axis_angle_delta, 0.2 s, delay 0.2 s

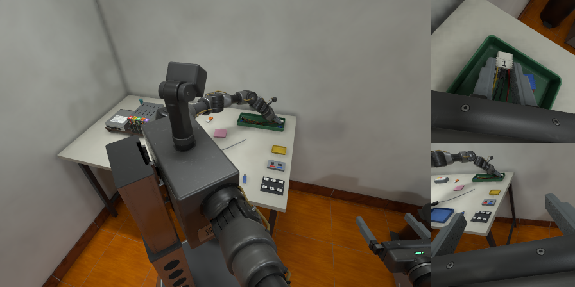R 408 -427 354, 48 86 -19, 88 -47 7, 110. L 798 380 28, 66 -31 -68, -43 -90 0, 22. Base. Camera -90 -507 910, 32 68 -66, 88 -47 -6

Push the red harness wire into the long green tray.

right position: 0.0 0.0 0.0
left position: -0.1 0.0 0.0; gripper: 3.3
base: 0.0 0.0 0.0
